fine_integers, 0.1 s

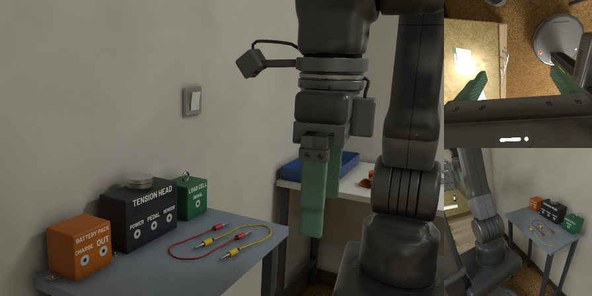R 159 438 300, 0 0 -100, 0 -100 0, 110. Camera 101 874 451, 36 -91 -21, -93 -37 2
15924,43796,29967,31408,6,12,11000

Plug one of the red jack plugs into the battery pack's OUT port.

15924,43819,29718,31406,1,6,11000
